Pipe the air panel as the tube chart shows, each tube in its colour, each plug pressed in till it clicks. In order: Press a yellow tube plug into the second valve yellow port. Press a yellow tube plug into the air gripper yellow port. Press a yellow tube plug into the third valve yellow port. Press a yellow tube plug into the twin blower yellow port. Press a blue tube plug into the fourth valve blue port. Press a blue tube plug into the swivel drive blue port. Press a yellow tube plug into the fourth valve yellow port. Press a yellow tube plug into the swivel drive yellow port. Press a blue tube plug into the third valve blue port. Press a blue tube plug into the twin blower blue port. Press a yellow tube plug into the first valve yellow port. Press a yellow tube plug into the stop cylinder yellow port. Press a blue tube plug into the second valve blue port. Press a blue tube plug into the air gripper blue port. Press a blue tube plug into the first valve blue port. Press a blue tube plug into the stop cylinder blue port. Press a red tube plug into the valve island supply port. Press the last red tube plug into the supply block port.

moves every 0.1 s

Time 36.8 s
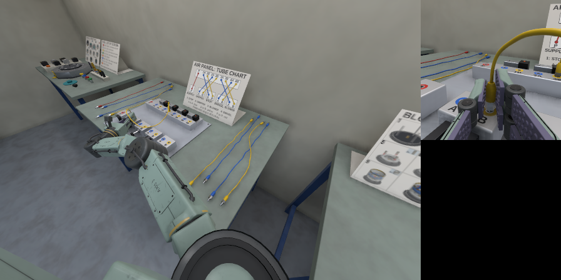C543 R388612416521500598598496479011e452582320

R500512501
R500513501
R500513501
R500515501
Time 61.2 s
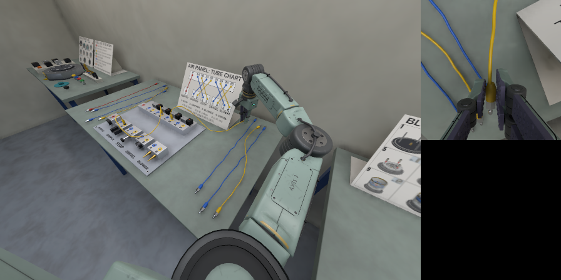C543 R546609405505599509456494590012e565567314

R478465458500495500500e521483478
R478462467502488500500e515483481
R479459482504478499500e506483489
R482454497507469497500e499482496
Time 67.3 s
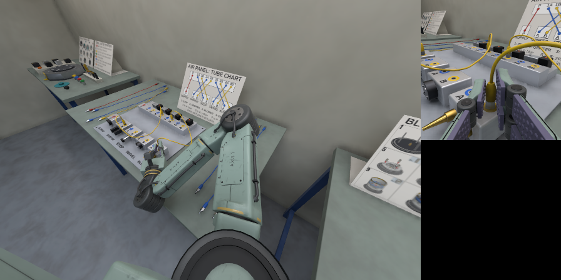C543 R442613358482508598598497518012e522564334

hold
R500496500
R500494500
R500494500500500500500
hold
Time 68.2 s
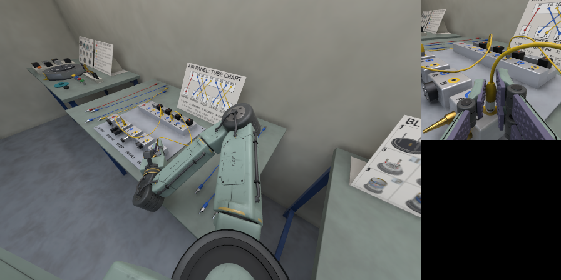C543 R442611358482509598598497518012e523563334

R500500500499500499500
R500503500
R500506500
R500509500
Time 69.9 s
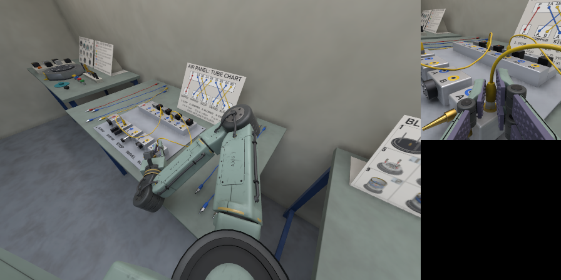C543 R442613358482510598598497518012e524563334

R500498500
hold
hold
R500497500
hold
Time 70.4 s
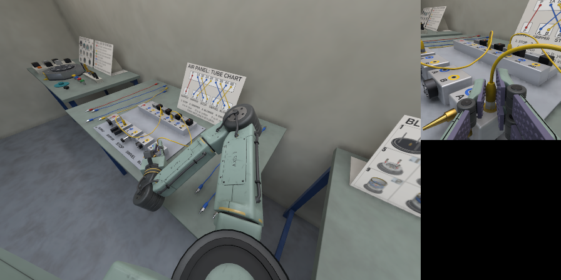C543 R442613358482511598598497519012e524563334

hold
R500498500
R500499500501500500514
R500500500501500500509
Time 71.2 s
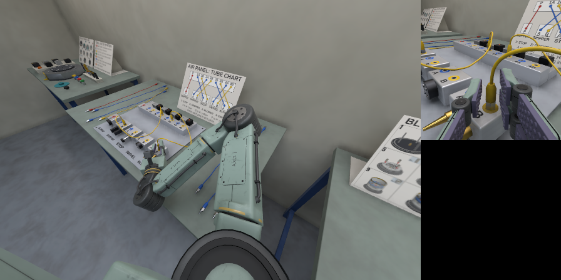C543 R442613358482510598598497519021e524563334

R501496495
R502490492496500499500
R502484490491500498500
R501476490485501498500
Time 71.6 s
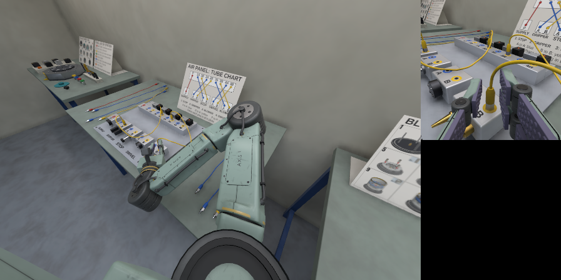C543 R443607354482520596598497519021e527560333

R501469492481501499505
R504462493478502501500
R508458493476503502500
R518462494476504504500
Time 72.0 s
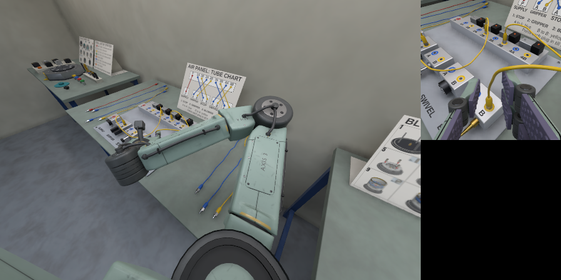C543 R445591351485550585599504515026e539554327

R531469496476505505500
R546479497476507506500
R556489498477508505500e549516472
R562494499476509504500e551505462
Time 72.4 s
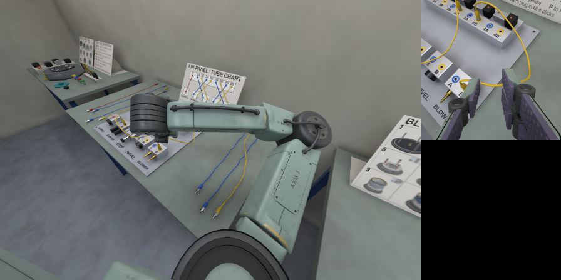C543 R466583349487576564599515502026e558558318

R564496498476510503500e546500459
R566496498476511502500e540494457
R566497498476511501500e532487456
R566497498476512500500e526483458
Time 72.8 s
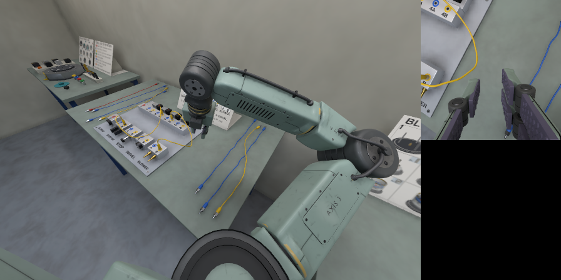C543 R493580348492593536597516481026e576556299

R566496498476512499500e519478460
R566496498477512498500e511480469
R564496498478512496500e505479476
R558497498479511496500e500477482
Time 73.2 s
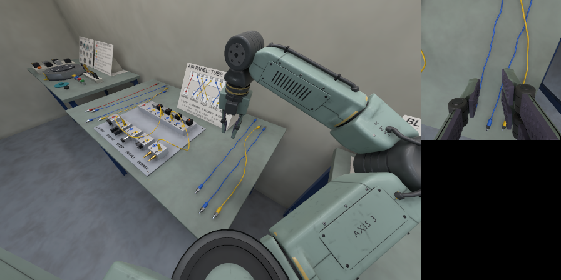C543 R520578347497600504592504462026e582548285

R549497498482510496500e498483490
R536499499488507497500e498492497
R522500500493504497500
R512501500496502498500
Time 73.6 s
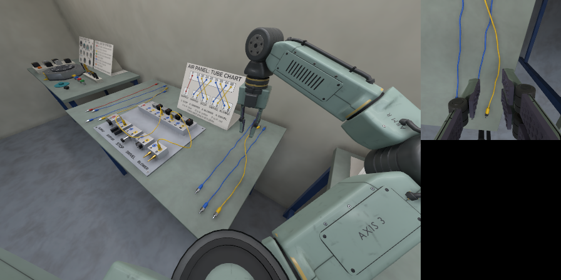C543 R533577346500599489589495455026e581544282

hold
hold
hold
R500500500
B499502499
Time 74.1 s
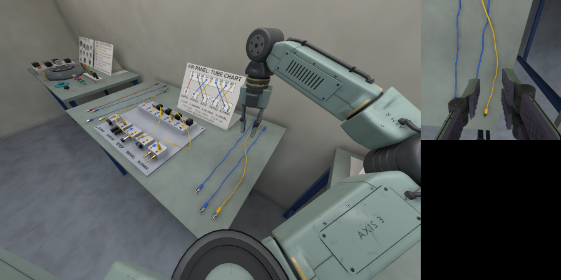C543 R534577346500599488589494454026e581544282

B496506497
B492513494
B488520491
B485526488
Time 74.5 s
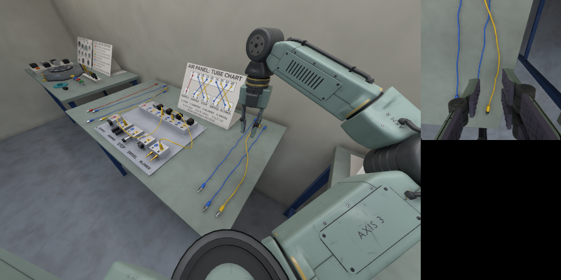C543 R534577346500599488589494454026e581544282

B482531486
B480535484
B478538483
B477540482
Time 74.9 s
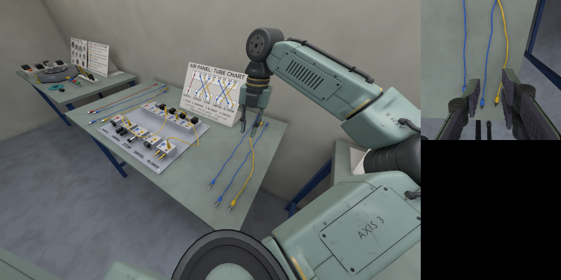C543 R534577346500599488589494454026e581544282

B476542481
B476542481
B477539482
B478538482
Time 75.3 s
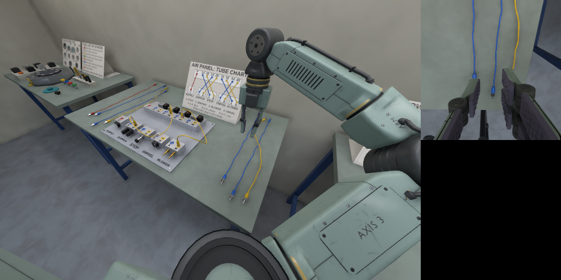C543 R534577346500599488589494454026e581544282

B481534484
B483530486
B485525489
B488520491
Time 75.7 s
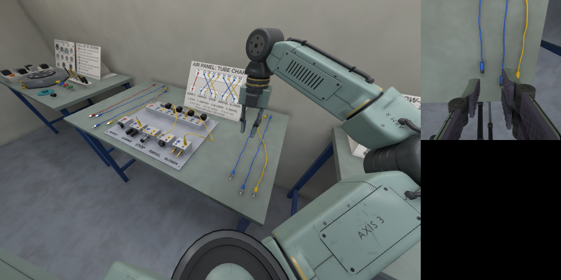C543 R534577346500599488589494454026e581544282

B492513494
B497506497
hold
hold
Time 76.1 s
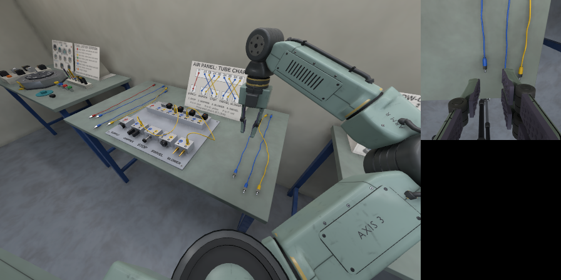C543 R534577346501599488589494454026e581544282

hold
hold
R499504499
R498511498
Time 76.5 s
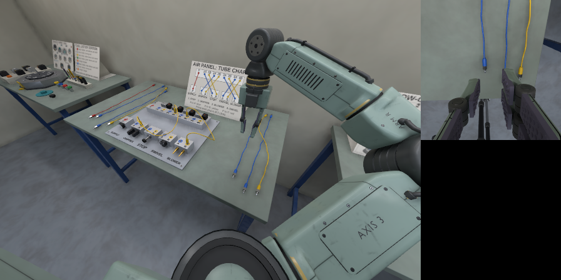C543 R534577346500599488589494454026e582544282

R497523496500499500500
R495535495e507515498
R493546494500498500500e506509494
R493550493e505504493
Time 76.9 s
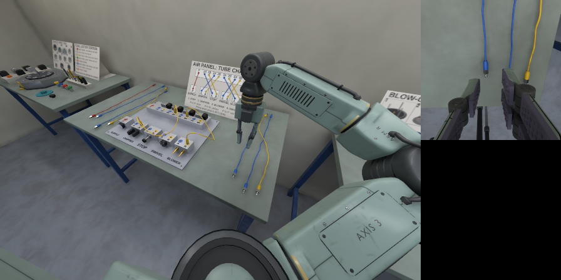C543 R531592344501599487589494456026e584549281

R494547492500499500500e505509496
R494541493500499500500e505514499
R496529495500499500500e503512501
R497518497
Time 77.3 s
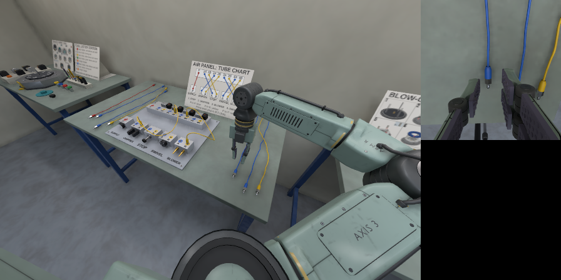C543 R529610341502599487590493457026e586553280

hold
R500502500
R500500500
hold
R500501500
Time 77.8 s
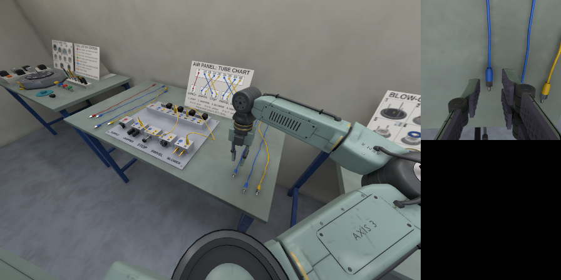C543 R529612341501599487590493457026e586554280

R500507499
R499515498
R499524497
R499530496499500500500e503512501
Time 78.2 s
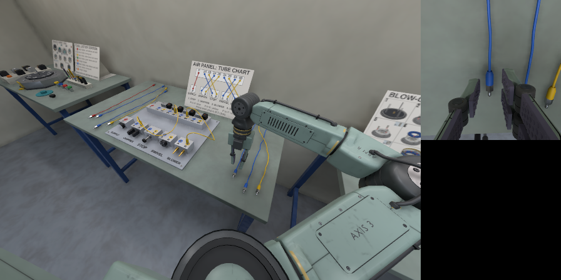C543 R529618340502599487590493457026e587558280

R499527497e502510501
R500520499e501508502
R500513500
R500506500
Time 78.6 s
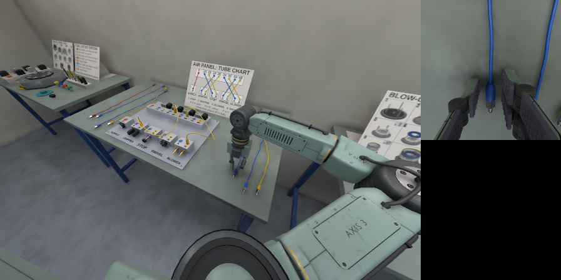C543 R528627340502599486590493457026e588562281

hold
R500503500
R500503500500500500474
hold
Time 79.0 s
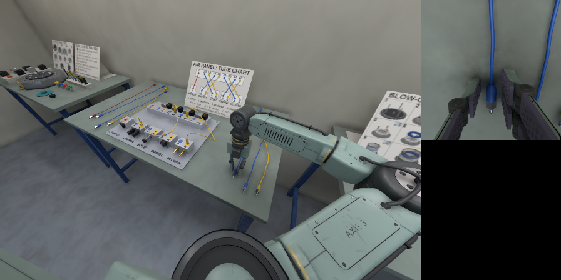C543 R528627340501599487590493457025e588562281

hold
hold
hold
hold
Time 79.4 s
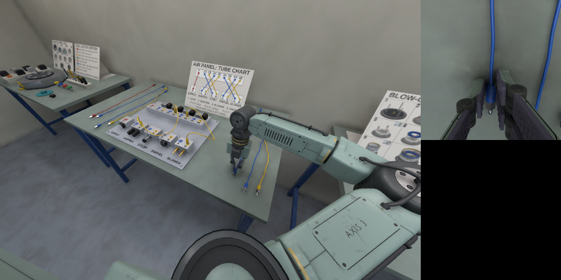C543 R528627340501599487590494457013e588562281

hold
hold
hold
hold
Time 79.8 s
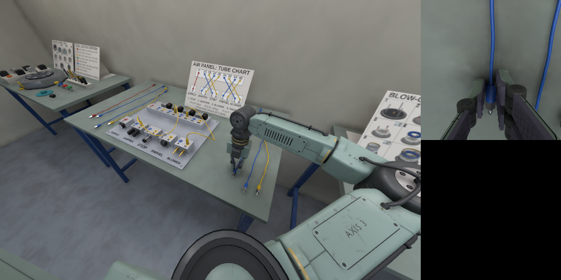C543 R528627340501599487590494457013e588562281

R501496499
R499490499500500500500
R495480499
R491470498501500500500e496482500
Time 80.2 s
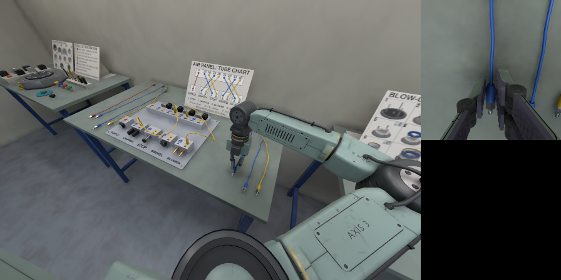C543 R527621339501599487590494457012e588560280

R483459495503500498500e493474502
R475450492505499497500e490469503
R470448490507499496500e487466504
R467450491509500496500e483464505
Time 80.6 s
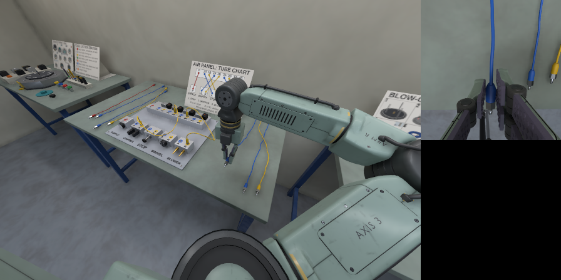C543 R516600336506600497590493457012e583547281

R466455499511500495500e482474514
R467461510513500493500e479482524
R472473527515500492500e475484529
R474482542517500492500e472492536
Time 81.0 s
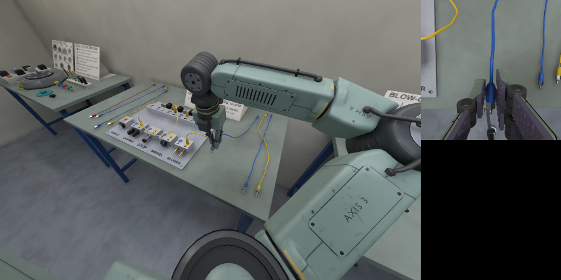C543 R503585343517597517589492456012e574537290

R475490553520500491500e470495537
R477495560522499490500e469504539
R477497565524499489500e467504537
R476498569526499489500e464509538
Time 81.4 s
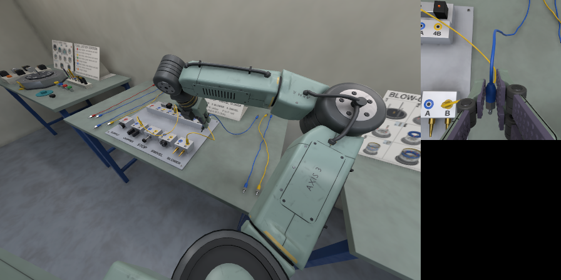C543 R492583369531584546588493454012e560537306

R476498566527499488500e464507533
R477499564528499488500e464506529
R478500563530498487500e464515529
R478502562530498487500e464519528
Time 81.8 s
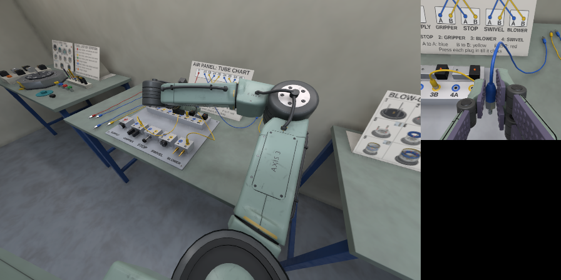C543 R482582396542553574588496453013e544541320

R479507557528498488500e463515523
R481511551526498489500
R485520538520497491500
R490529527514498493500
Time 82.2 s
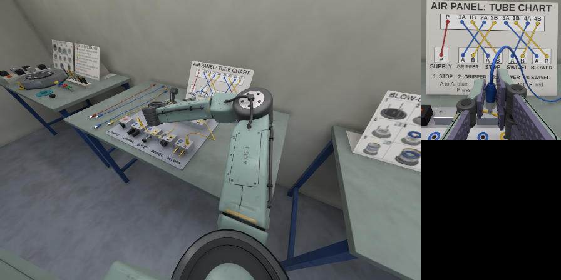C543 R475588415546519587588498453013e528549329

R496537515508498496500
R500540506503499498500
R502534502
R501526502500500500500
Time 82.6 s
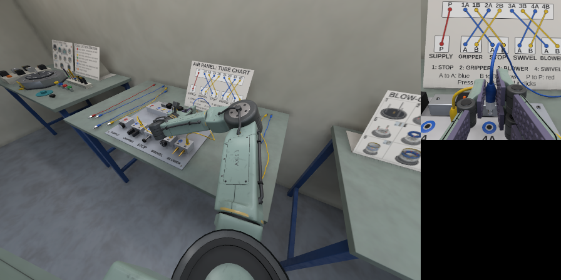C543 R474603418546513588589498454013e524559333

R500516501
R500510500
R501504500
hold
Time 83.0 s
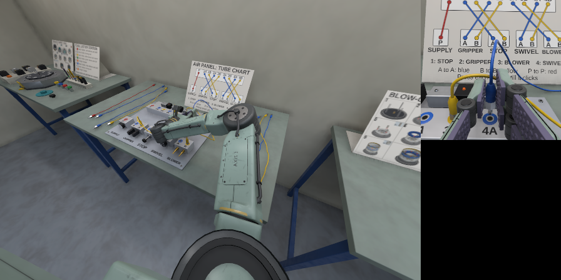C543 R475607418546514588589499454013e524562334

hold
hold
R500501500
R500503501
R499505501
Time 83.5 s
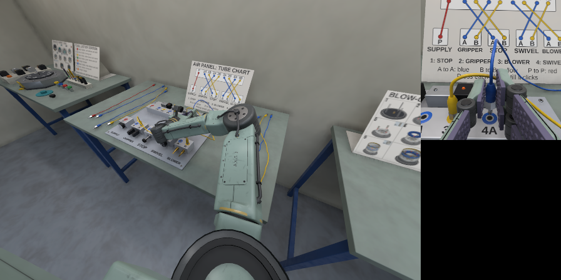C543 R475607419546514588589499454013e524563334

R499505500
R500506500e498500501
R501506500
R500505500
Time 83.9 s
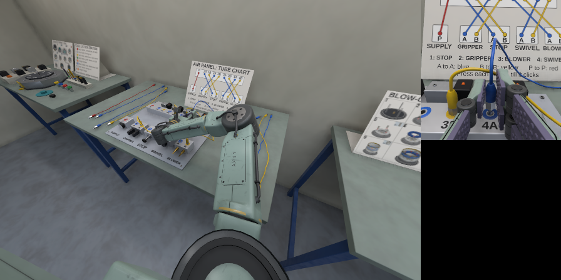C543 R475610419546513588589499454013e523564334

R500506500
R500507500
R500509500
R500509500
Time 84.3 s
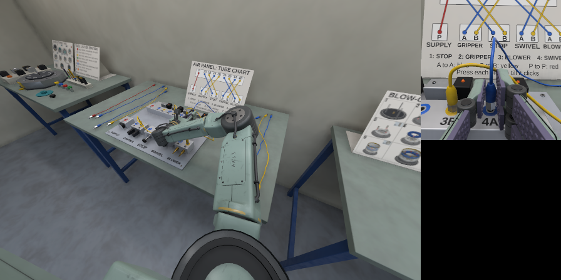C543 R475611419546512588589499454013e523565335

R500510500
R500512501
R500512501
R500512501
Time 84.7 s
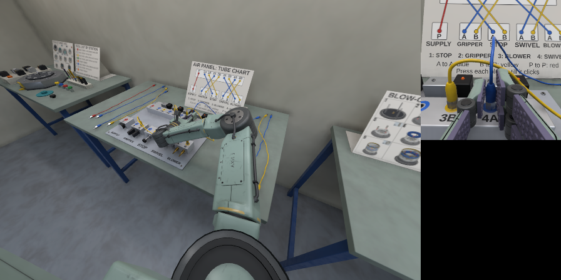C543 R474612419546511588589499454012e522566335

R500515501
R500517501
R500501501498500501500
hold
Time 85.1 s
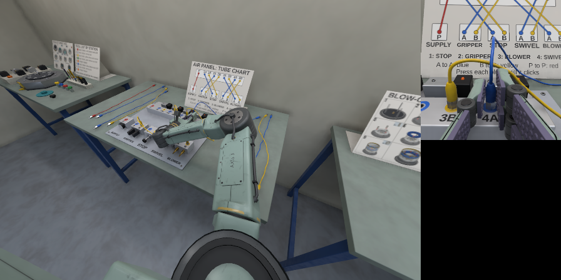C543 R474612419546511588589499454013e522567335

hold
R500501501
hold
hold
R500497501498499500500
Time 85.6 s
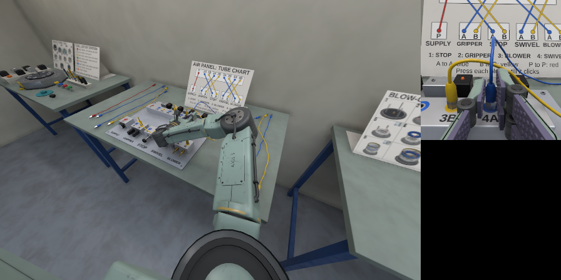C543 R474612419546512588589499454012e522566335

R500495501
hold
hold
R500498500
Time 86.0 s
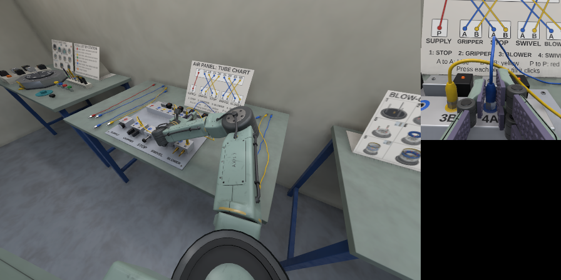C543 R475612419545515588589498454012e523565334

R500500500502500500514
R500500500501500500509
hold
R501502500500500500500
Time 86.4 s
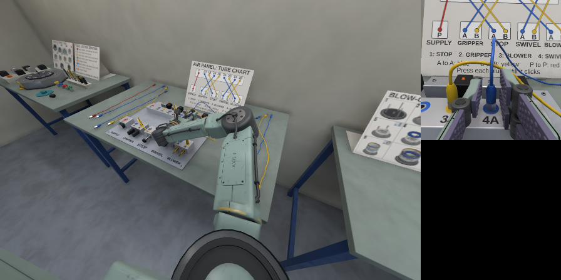C543 R474612419545514588589498454022e523566335

hold
R499500497
R497497495
R495493490497500502500
